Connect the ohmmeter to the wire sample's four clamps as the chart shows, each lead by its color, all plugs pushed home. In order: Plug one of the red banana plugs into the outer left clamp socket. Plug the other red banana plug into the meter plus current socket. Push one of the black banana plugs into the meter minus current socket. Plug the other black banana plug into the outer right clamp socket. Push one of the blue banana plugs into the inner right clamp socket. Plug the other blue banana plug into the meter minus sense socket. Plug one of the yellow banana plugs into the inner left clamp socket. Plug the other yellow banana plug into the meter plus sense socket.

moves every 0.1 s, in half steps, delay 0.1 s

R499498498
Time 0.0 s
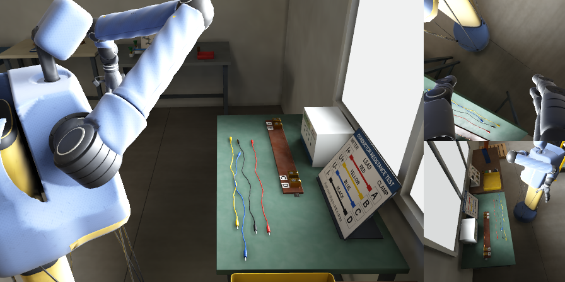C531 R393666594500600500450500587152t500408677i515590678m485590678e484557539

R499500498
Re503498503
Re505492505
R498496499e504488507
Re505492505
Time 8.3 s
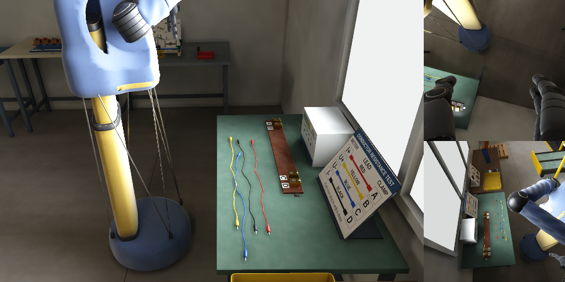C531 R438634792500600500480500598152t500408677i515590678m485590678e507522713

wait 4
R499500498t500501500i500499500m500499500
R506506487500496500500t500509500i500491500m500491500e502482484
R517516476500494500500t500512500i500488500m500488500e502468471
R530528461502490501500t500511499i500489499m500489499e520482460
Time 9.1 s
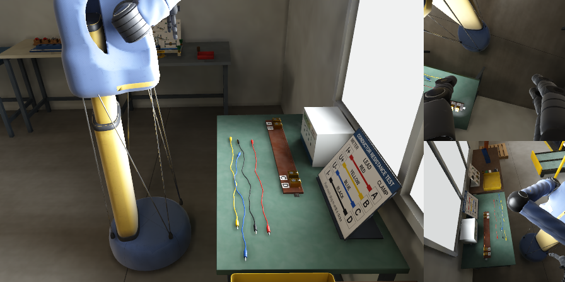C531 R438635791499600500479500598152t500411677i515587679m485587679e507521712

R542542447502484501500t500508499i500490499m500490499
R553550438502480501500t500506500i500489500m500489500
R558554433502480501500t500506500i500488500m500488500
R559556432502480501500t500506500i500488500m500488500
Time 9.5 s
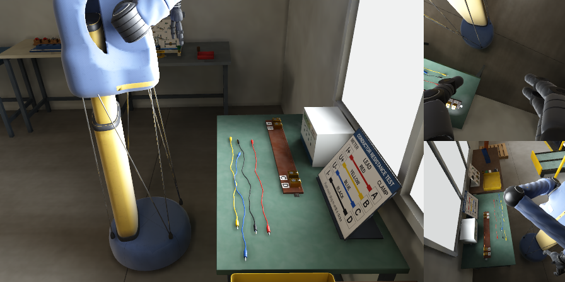C531 R447643781499600501468499595125t500424677i515572678m485572678e514521703

R556556433502478501500t500507500i500488500m500488500e555530432
R555556432502478501500t500508500i500488500m500488500e551528431
R555556432502480501500t500509500i500488500m500488500e549530429
R556556433502480501500t500509500i500488497m500488497e547534428
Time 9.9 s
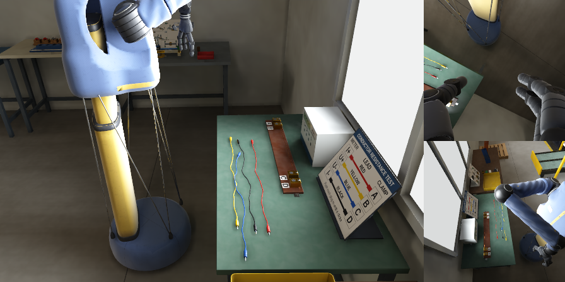C531 R460656767498600503454497589101t500433677i515557678m485557678e525527689

R558558435502480501500t500509500i500488492m500488492e546536426
R558556435502480499500t500509500i500487486m500487486
R556558433502478499500t500510500i500488486m500488486
R556556435502478499500t500510497i500489490m500489490
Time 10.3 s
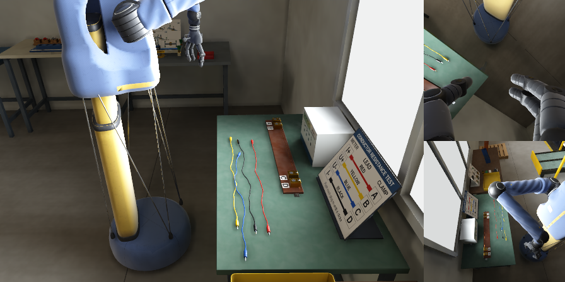C531 R473668753497600504441495581073t500444677i515540670m485540670e535534674

R556558433502480501500t500512490i500490495m500490495e534538418
R558556435501480498500t500512485i500491498m500491498e534544416
R557556437502480499500t500512486i500495500m500495500e534564410
R558558435502478499500t500510491i500497500m500497500e532564403
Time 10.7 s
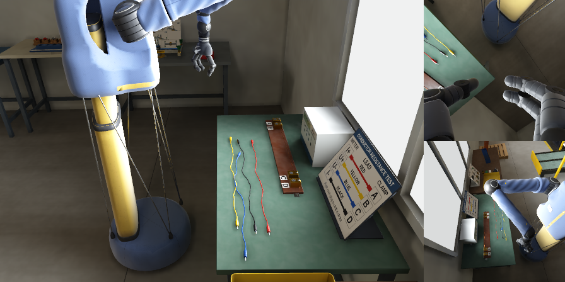C531 R485681739496600506429493570045t500459668i515527660m485527660e542543657

R556556435502478499500t500508496e522550407
R556556435502480499500t500506499i500499500m500499500e515542411
R555556437502480499500t500505500
R555556437502480499500t500504500
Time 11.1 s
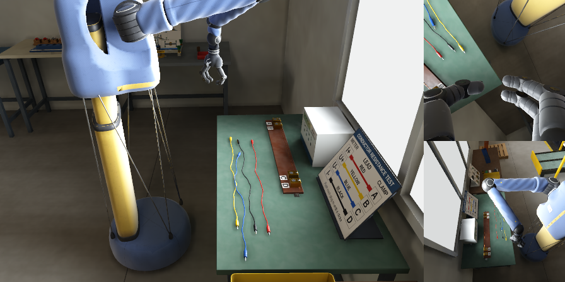C531 R498693725495600507419492558031t500470658i515524660m485524660e548554638

R558558435503480497500t500504499i500499499m500499499
R558556435503480497500t500502500i500499500m500499500e499534415
R558556435502478499500t500501500i500498500m500498500
R557554437502478499500t500499501i500501501m500501501
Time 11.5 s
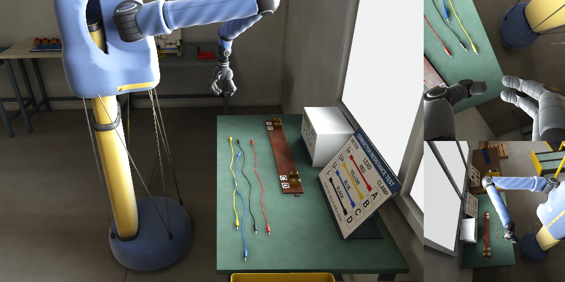C531 R511706711495599509411492545026t500475658i515523659m485523659e549563619

R558556435503480497500t500500501i500501500m500501500e491558406
R556558435503480497500i500501500m500501500e486588390
R556558433503478497500e481580399
R558558435503478497500
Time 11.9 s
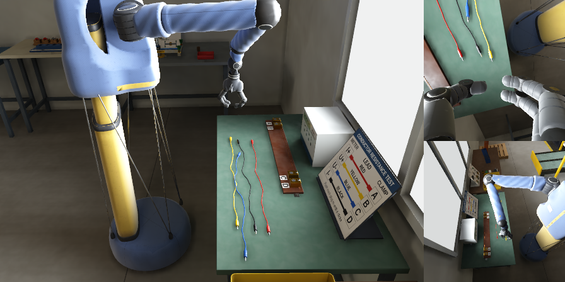C531 R524719697494599510405491530026t500475659i515524660m485524660e547574600

R557556437503478497500
R557556439503480497500
R556558435503480497500
R555558439505480497500
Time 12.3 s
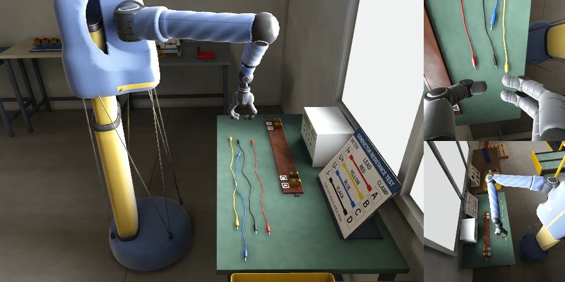C531 R537732683494599511401492514026t500475659i515524660m485524660e543583585

R555560439505480497500e462588421
R553564444503480497500
R545568450503482497500
R530558483501488496500
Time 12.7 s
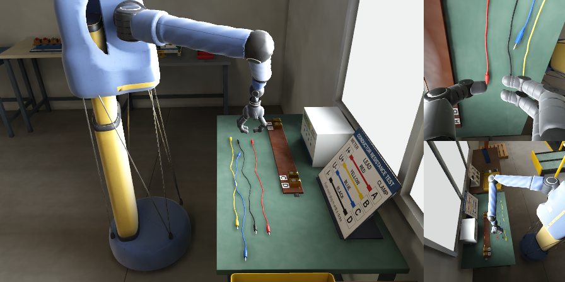C531 R549745669492599513400492498026t500475659i515524660m485524660e538597572

R509550505501494498500
R498532516
R495518511
R496506507
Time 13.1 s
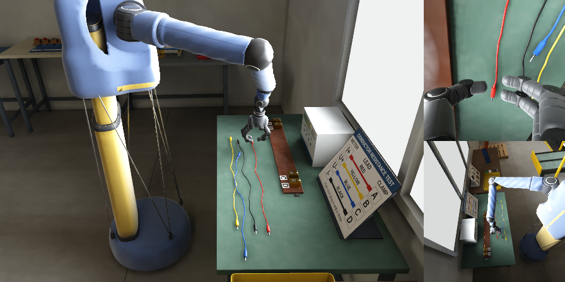C531 R553756668492599514401493492026t500475659i515524660m485524660e538603574

R497502503
hold
hold
hold
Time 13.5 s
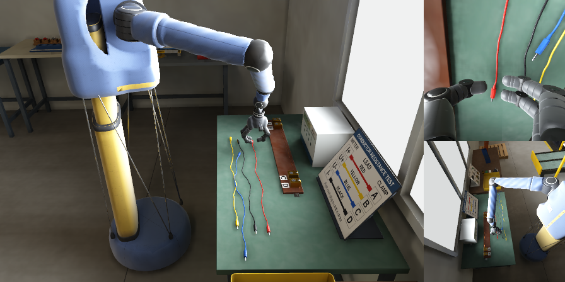C531 R553758668493599514401494492026t500475659i515524660m485524660e538604575

hold
hold
R495494503
hold
hold
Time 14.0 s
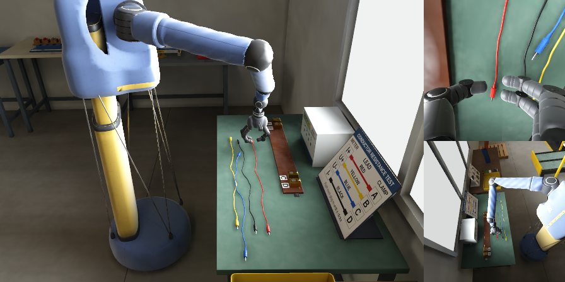C531 R553757669493599514401494492026t500475659i515524660m485524660e538604575

hold
R497506512500504500500
R494514521498506499500
R492520527498506499500e509518527
R494520529500506500500e509516527
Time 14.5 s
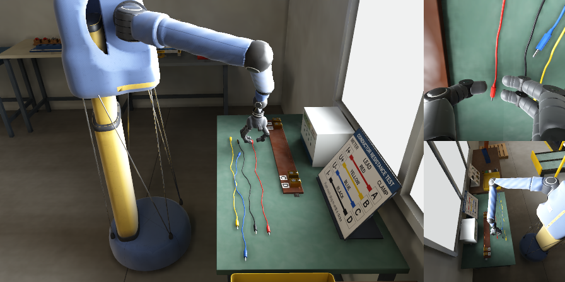C531 R552759671493599514400494494026t500475659i515524660m485524660e538606577

R493520525500504500500e506518523
R493518519
R494512515500502500500
R497506512
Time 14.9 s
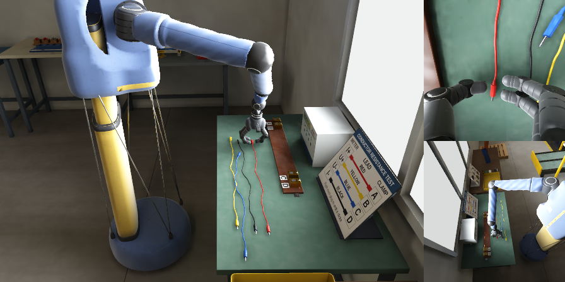C531 R551764676493599514400494497026t500475659i515524660m485524660e540609582

R498500506
hold
R498498501
hold
hold
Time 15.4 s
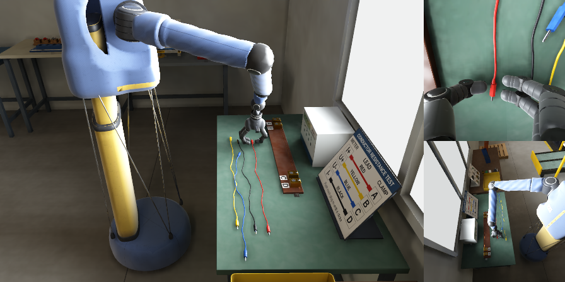C531 R551765677493599514400493498026t500475659i515524660m485524660e540610584

hold
R499500502501500498500
R499502502
R498504501501498498500
R499504504
R498504506
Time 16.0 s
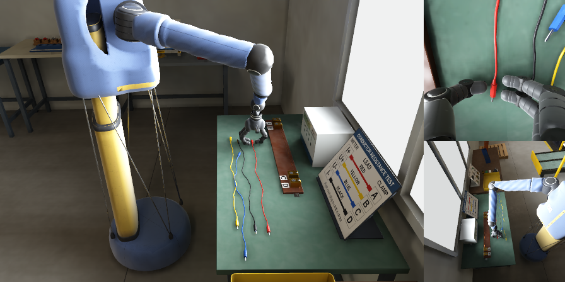C531 R551766677494599514400494497026t500475659i515524660m485524660e540611584

R498502506
R496504505
R498498501t500499500
R498496499i500500501
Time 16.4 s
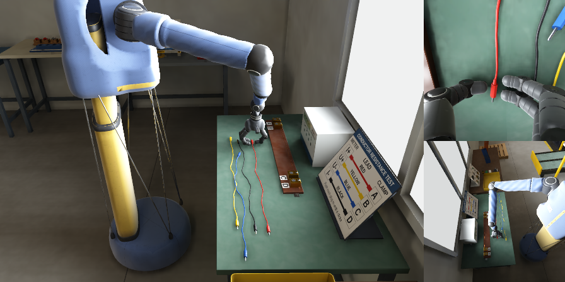C531 R551767678494599514400495497025t500476658i515523659m485524660e540612584

hold
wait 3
R498496501t500505500i500495500m500495500
hold
R498496501t500505500i500495500m500495500
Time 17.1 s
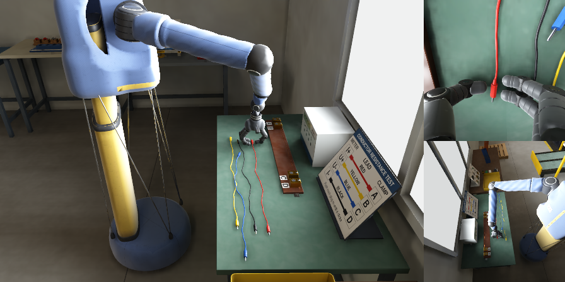C531 R551766678494599514400494497024t500476659i515523660m485523660e540611584

Rt500503500i500495500m500495500
Rt500503500i500495500m500495500
Rt500503500i500495500m500495500
Rt500504500i500495500m500495500
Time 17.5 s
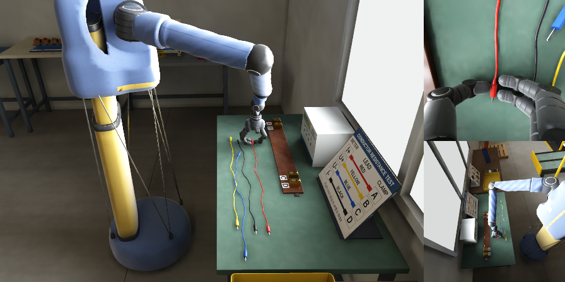C531 R551766678494599514400495497012t500481659i515516660m485516660e540611584

Rt500504500i500495500m500495500
Rt500504500i500495500m500495500
Rt500499500i500495500m500500499
Rt500505497i500496498m500496498
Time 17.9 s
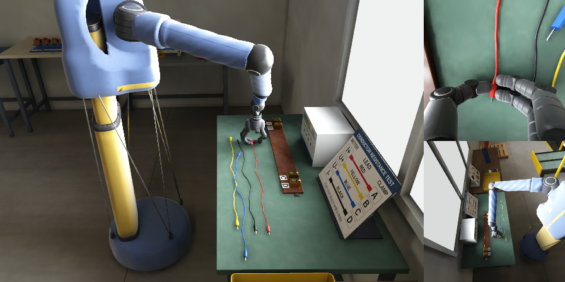C531 R551766678494599514400494497005t500484659i515511661m485512661e540611584

Rt500507496i500495497m500494497
Rt500505498i500498498m500496499
Rt500504498
Ri500497498m500495498
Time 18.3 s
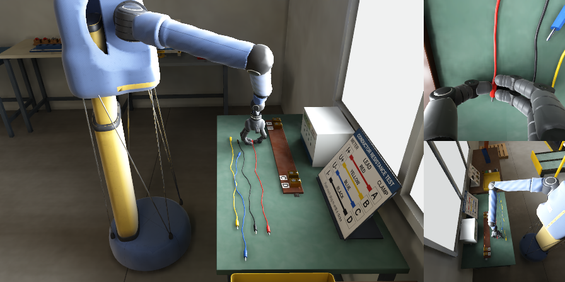C531 R551766678494599514400494497004t500485659i515510661m485512661e540611584

Rt500505498i500496498
hold
Rt500506497i500495497m500494497
R498492501
R498480501t500507496m500493497
